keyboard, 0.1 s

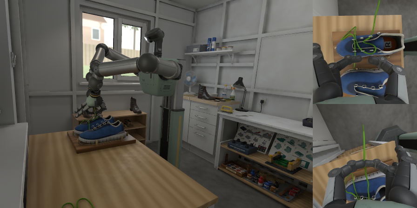R -447 285 1355, 0 97 23, 94 -8 33, 0, tips 0 -8 129, 23 78 145, 0 4 130, -23 80 145. L -379 279 1141, -19 87 45, 90 -3 44, 13, tips 0 17 129, 23 -101 131, 0 -14 130, -23 -102 129. Base. Camera 1216, 1 17 99, 100 -5 0

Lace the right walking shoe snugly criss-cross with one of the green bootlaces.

R> a2 w4 L> f1 w4 k2 l4 x2 ring 0 -3 -2
